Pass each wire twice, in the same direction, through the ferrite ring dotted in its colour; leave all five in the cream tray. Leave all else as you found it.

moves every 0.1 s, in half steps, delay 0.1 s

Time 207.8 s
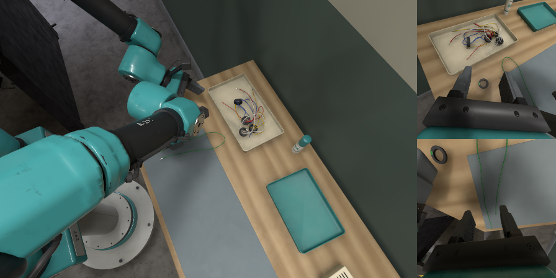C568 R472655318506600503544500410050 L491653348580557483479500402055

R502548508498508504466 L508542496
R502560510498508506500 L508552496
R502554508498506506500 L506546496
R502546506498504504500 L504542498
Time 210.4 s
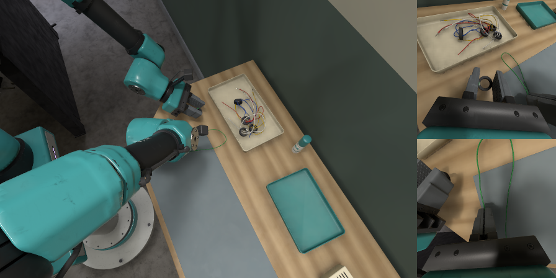C568 R477665321525590535536525410001 L491661343581554478479492403027

R510488502524498494500 L492486480484500496500
R514484502530498498500 L492486476480500496500
R520474500542500506500 L488484464470500498500
R530464496548498512500 L484484456466502498500
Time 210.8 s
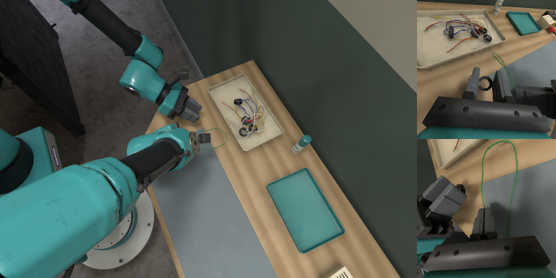C568 R480662322526579555538544418001 L489658338582549470479478405027

R540456494550494516500 L484484454464506498500
R544452494548486520500 L484484456464506500500
R548450488544480522500 L484484454464508504500
R548450486536472526500 L484484456464510506500
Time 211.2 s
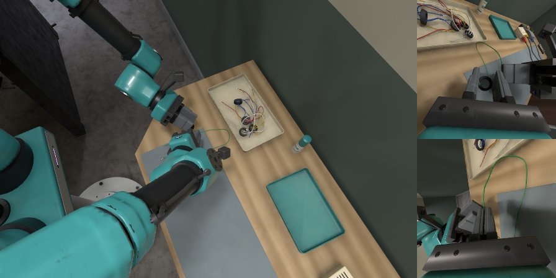C568 R488652320512556582534575443001 L485654328581539455476453415027

R548450486526464528500 L484486458466510506500
R546454484514460526500 L484486458466512508500
R538460484502462522500 L484484458466514508500
R528472488496470516500 L484486460468514510500
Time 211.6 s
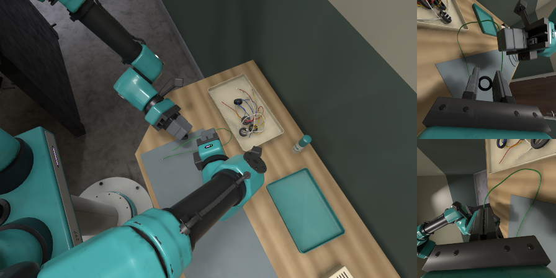C568 R499641317479542588529589465001 L482651318574529440473431433027

R518482492496480510500 L484486460470514512500
R510490496496490506500 L484486460470516514500
L484486460472518516500
L482486460474520516500
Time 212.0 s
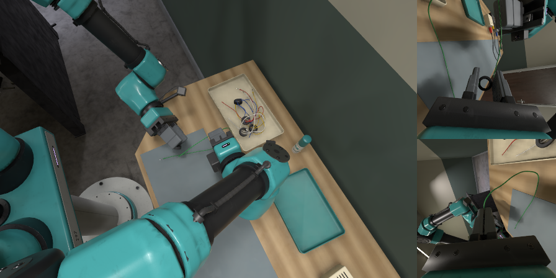C568 R502638315464543583527590465001 L478648309564521426474415454027

R500500500 L482486462474520516500
L486490470480516514500
hold
hold
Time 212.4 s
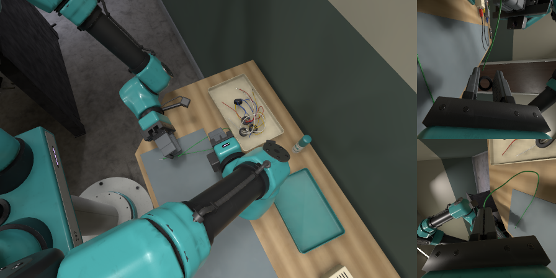C568 R502638315464543583527590466001 L475645302552514416479406471027

hold
hold
hold
R494498510498490504500
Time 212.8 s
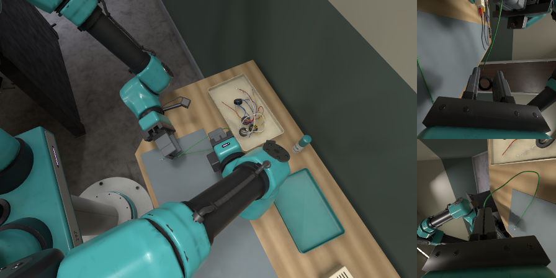C568 R502638315464543583528590466001 L475645302552514416479406471027

R486496518496482506500
R482498520496488504500 L500498500
R480500514498496502500
R480500510 L500500500
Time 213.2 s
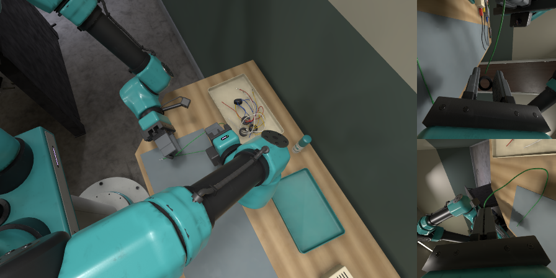C568 R499637318456543579528590466001 L475645302552514416479406471027

R484500508
R488502506
R492502504
hold
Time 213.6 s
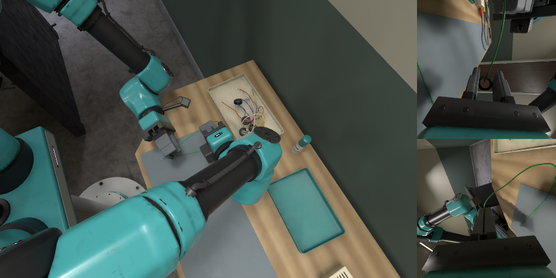C568 R496637320456543579528590466001 L475645302552514416479406471027

hold
hold
hold
hold
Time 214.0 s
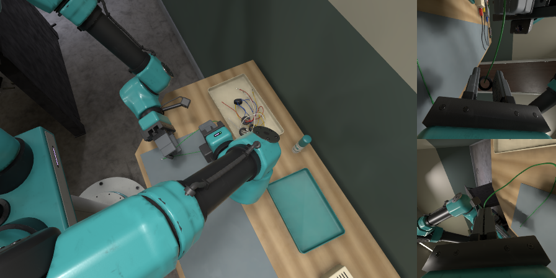C568 R496637320456543579528590466000 L475645302552514416479406471027

hold
hold
hold
R496502484
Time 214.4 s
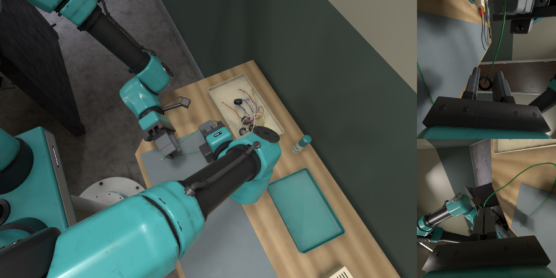C568 R496637320456543579528590466000 L475645302552514416479406471027

R492506470
R486508468
R482510472502500500500
R474514472508502500500
